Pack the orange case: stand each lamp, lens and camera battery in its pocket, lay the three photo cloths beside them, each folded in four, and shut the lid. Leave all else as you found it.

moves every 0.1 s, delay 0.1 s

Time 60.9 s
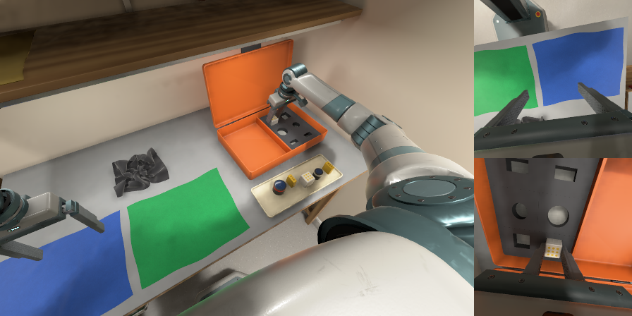C553 R543658431486597522414500449039e597597344 L393629286500600500411500455128e336566223 E472552

hold
hold
R501499499500500500513
hold
hold
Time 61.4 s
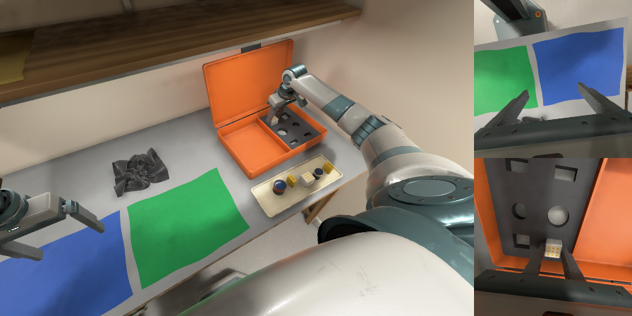C553 R543658431486597522414500448052e597597344 L393629286500600500411500455128e336566223 E472552

hold
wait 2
R500496499
R500492499
R500484497
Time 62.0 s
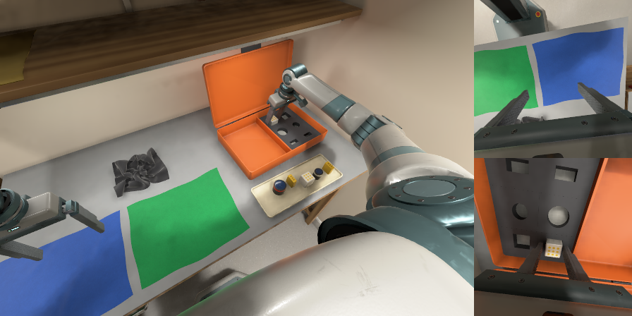C553 R543658431486597522414500449052e597597344 L393630286500600500411500455128e336566223 E472552

R501479495500498500500
R504477489500495500500
R507479482500491500500
R511482473500486500500
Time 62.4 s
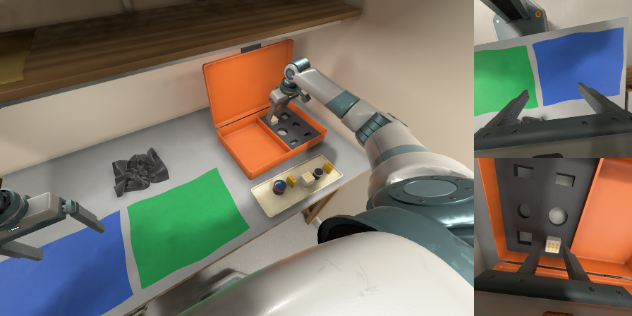C553 R544651429486597522416500446052e599595344 L393630286500600500411500455128e336566223 E472552

R514486466500482500503
R516489461500479500500
R517490458500478500500
R517491457500477500500
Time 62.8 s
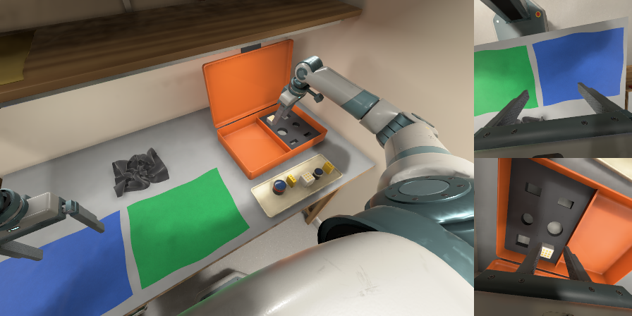C553 R548647418482597519429501429055e610591338 L393629286500600500411500455128e336566223 E472552

R516491457499477501500
R516492457499478501500
R515492457499478501503
R514495455499478500500
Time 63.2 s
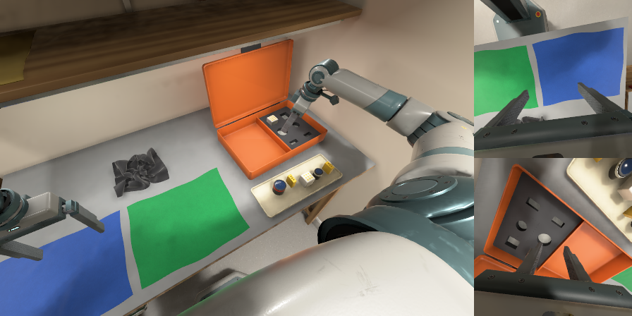C553 R553644403477596513451500413055e622584330 L393629286500600500411500455128e336566223 E472552

R512496455500477500500
R510498455500477500500
R509499455500477500500
R509499456499478500500
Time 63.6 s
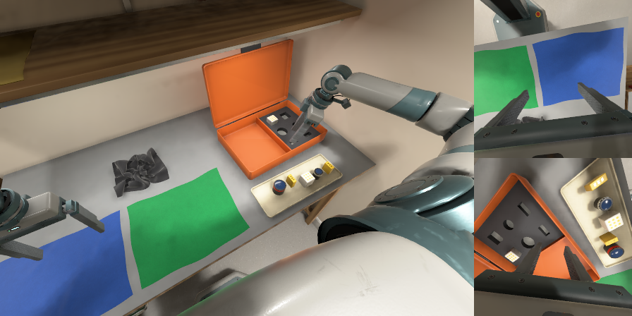C553 R557643388475597507476501403058e632573323 L393629286500600500411500455128e336566223 E472552

R509499456499478500500
R509499455499478500500
R509499454500477500500
R509499454500477500500
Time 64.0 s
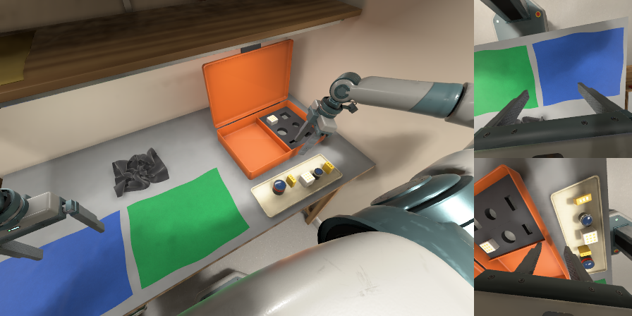C553 R560644375474597501499501400058e638560318 L393630287500600500411500455128e336566223 E472552

R510499455499477500500
R509500457499478501500
R509501458499479501500
R508505462500481500500
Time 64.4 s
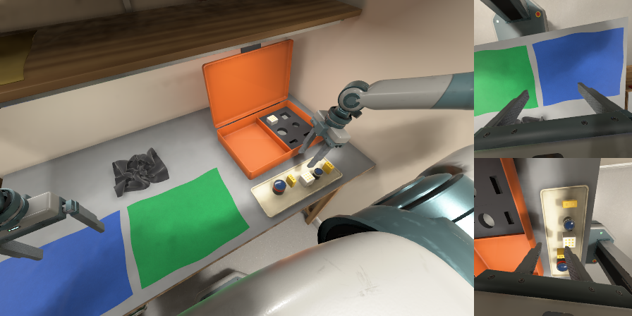C553 R563644358475597493529501404058e640544316 L393630287500600500411500455128e336566223 E472552

R507509468500484500500
R505516477500489500500
R503521486499494500500
R502524493499497500500
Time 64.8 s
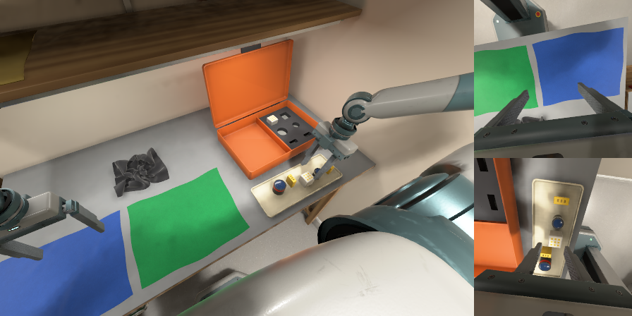C553 R565648348477597489546501411058e640537315 L393630287500600500411500455128e336566224 E472552

R501523497
R500519498
R500516499
R500511499
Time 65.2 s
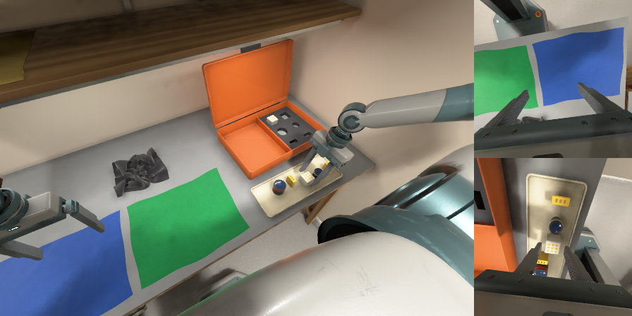C553 R565656347477596488547500412058e640544315 L393629287500600500411500455128e336566223 E472552

R500507499
hold
hold
hold
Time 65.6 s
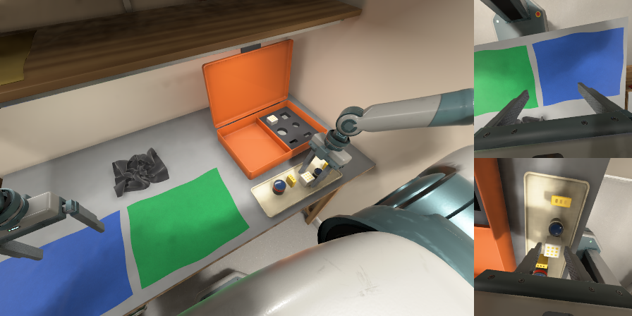C553 R565659348477597488547500412058e640548316 L393630287500600500411500455128e336566223 E472552

hold
R500499499501500500496
hold
R500499499500500500496
hold
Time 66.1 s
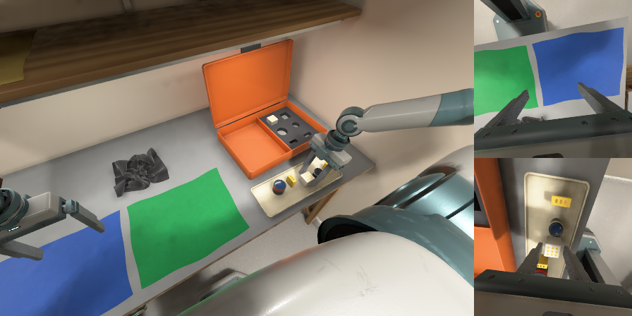C553 R565659348477597488547501412050e640547316 L393630287500600500411500455128e336566223 E472552

R500499499500500500496
hold
R500499499500500500496
hold
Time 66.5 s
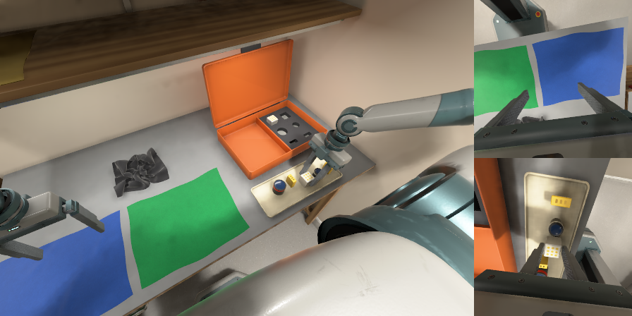C553 R565659348477597488547501412042e640547316 L393630287500600500411500455128e336566223 E472552

R500499499500500500496
hold
R500499499500500500496
hold
R500499499500500500496
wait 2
R500495499
R500491498
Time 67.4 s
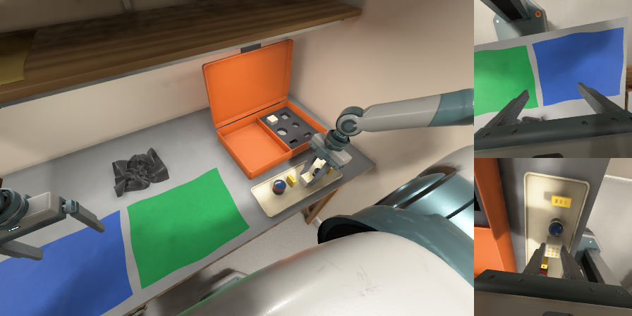C553 R565659348477597488547500412039e640548316 L393630287500600500411500455128e336566223 E472552

R500483499
R499476499
R499470502
R497467504500501500500
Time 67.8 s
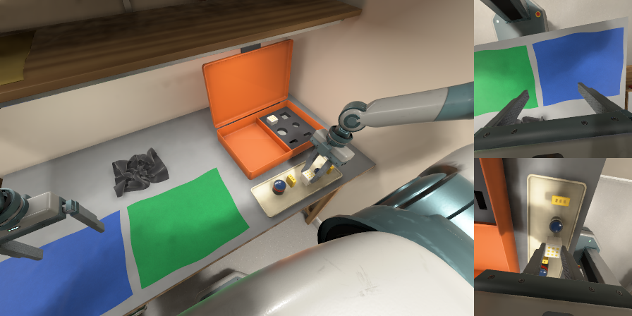C553 R565653348477597488547500412039e640543315 L393629287500600500411500455128e336566223 E472552

R497469510500503500500
R496473516500506500500
R497480523500511500500
R498487528500516500500
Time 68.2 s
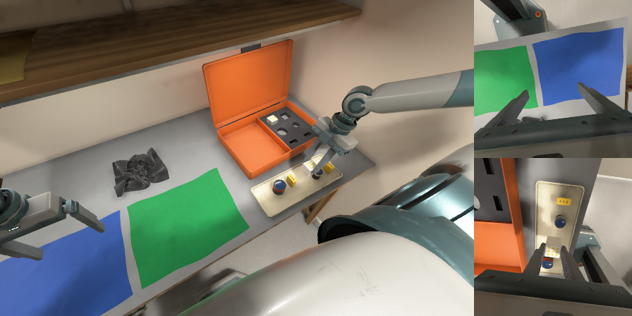C553 R564643352477597489543500410039e640537315 L393630287500600500411500455128e336566224 E472552

R499493533500520500500
R500497534500522501500
R500499535501523501500
R501499535501523500500
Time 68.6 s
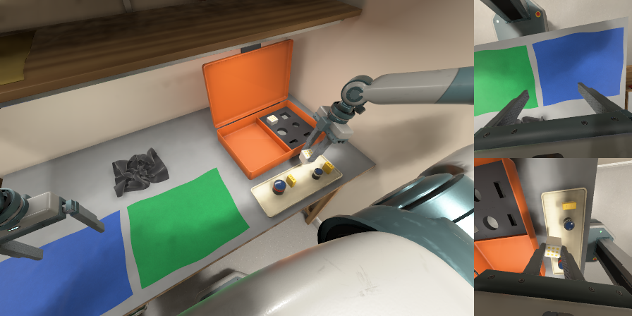C553 R564641363474596494521500402039e640541315 L393629287500600500411500455128e336566223 E472552

R501499535501523500500
R501498535501523500500
R501498535500523500500
R501498535500523500500
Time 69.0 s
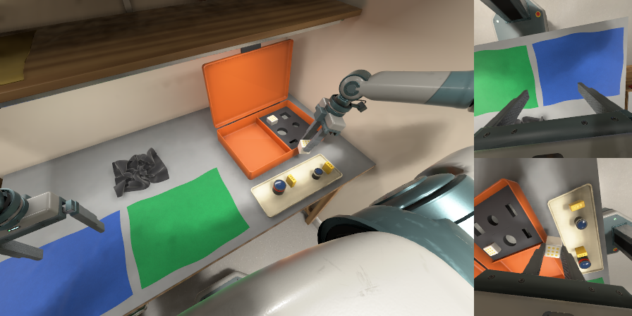C553 R565641376473596502493500400039e640549316 L393629287500600500411500455128e336566223 E472552

R502499535500523500500
R502499535501523500500
R502499534501523499500
R501498535501523499500
